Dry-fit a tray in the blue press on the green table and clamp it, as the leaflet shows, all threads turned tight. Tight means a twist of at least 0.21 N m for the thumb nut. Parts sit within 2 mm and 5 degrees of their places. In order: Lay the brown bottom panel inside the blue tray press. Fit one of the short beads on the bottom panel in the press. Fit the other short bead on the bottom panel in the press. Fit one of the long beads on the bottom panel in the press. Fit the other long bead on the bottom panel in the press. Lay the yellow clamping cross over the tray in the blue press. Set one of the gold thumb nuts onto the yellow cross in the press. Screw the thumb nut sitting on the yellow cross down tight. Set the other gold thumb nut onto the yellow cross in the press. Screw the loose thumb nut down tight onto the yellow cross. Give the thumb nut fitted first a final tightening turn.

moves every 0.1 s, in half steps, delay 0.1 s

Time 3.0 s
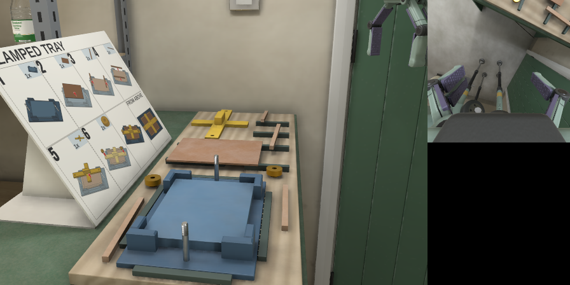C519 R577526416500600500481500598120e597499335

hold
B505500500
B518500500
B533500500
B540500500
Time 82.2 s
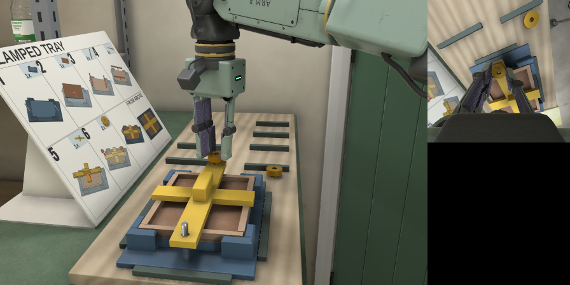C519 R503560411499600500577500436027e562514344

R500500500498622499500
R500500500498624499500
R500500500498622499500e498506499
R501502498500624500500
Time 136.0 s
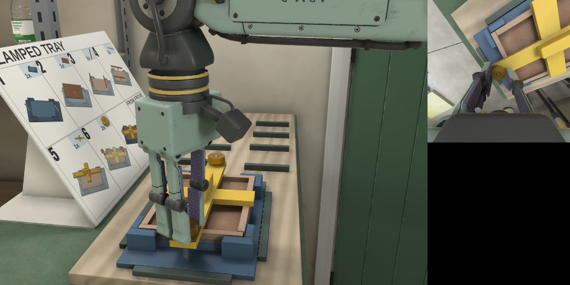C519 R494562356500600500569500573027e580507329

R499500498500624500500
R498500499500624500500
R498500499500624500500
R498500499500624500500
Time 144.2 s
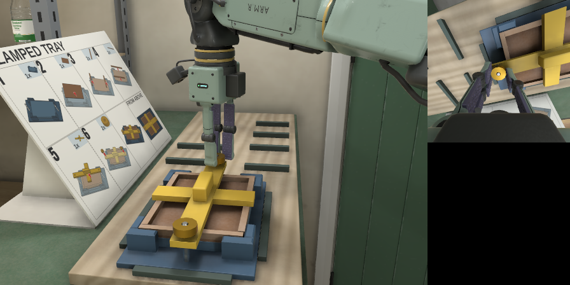C519 R503562411500600500445500416027e562515343

R502500501500532500500
hold
hold
R502500501501534498500
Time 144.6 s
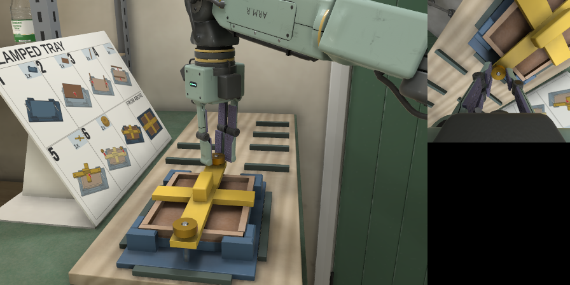C519 R503562411500600500420499440027e561517343

R502500501501568498500
R502500501500586500500
R502500499500582500500
R502500499500554500500
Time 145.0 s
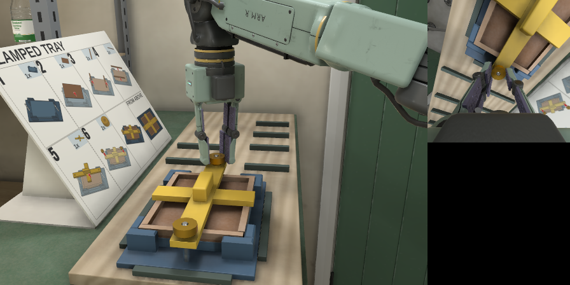C519 R503562411500600500404500474027e560520343

hold
hold
hold
R501500498500532500500
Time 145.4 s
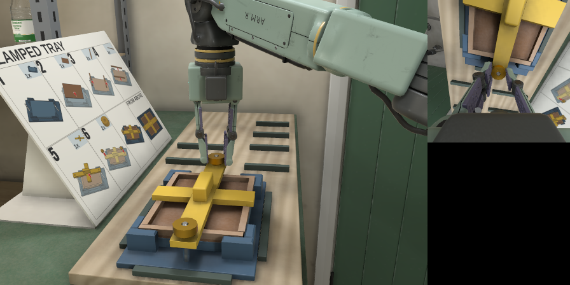C519 R503562411500600500400500497027e560521343

R501500498500562500500e499498502
R501500498500578500500e504488501
R501500498498570499500
R501500498498546499500
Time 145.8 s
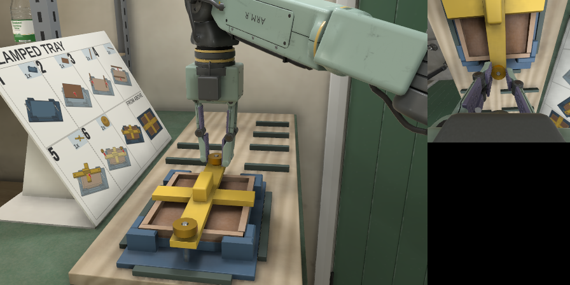C519 R504562411500600500407500537027e560520343

R501500498500520500500
hold
hold
R501500498498544499500
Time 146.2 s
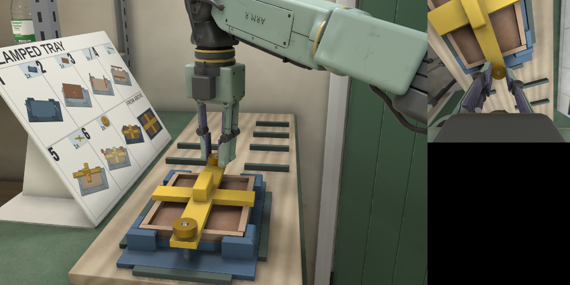C519 R504562411500600500413500550027e560521343

R501500498500582500500e498504501
R501500498500566500500
hold
R499500498
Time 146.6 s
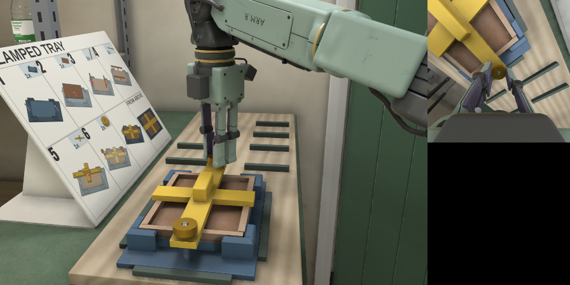C519 R504562411500600500438500578027e560521343

hold
R499500498500502500511
hold
hold
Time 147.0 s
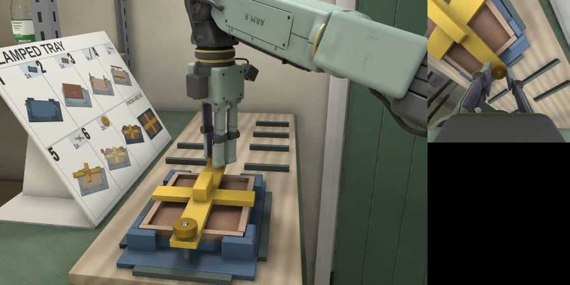C519 R504562411500600500440500580030e560522343

hold
hold
hold
hold
R500486500
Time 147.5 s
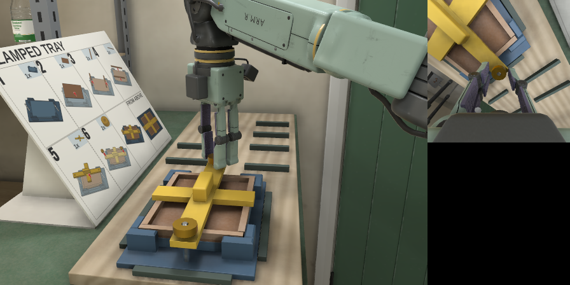C519 R504563411500600500440500580038e560522343

R500468500500500500510
R506452500
R513446498498500499521
R518450497
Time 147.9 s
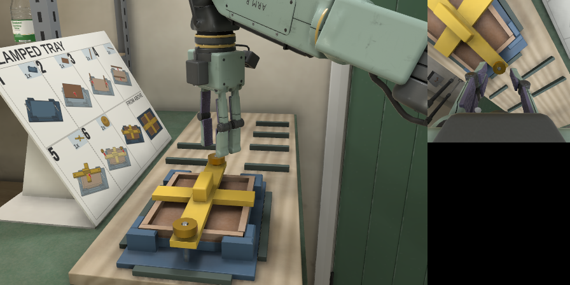C519 R504556411500600500440500580050e560519344

R518460497500500500516
R515470498
R513476498
R509486498
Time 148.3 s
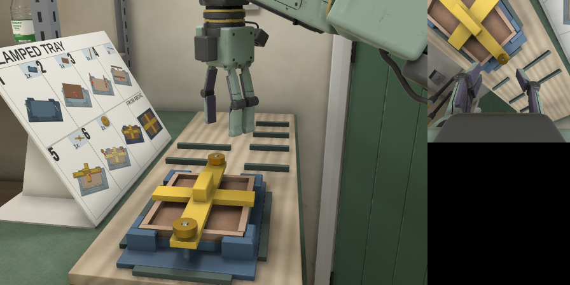C519 R508547410500600500440500580070e562514344

hold
R500500500
hold
hold
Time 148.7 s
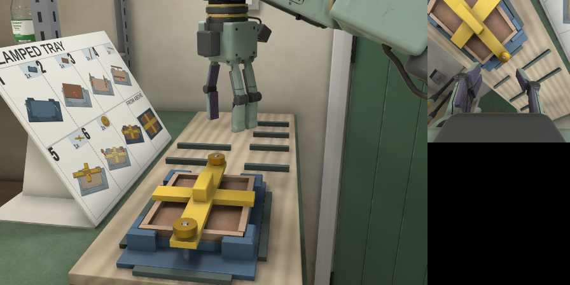C519 R509546410500600500440500580070e562514343

hold
hold
hold
hold
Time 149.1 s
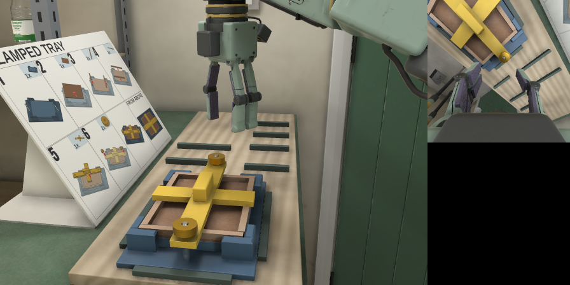C519 R509546410500600500440500580070e562514343

done
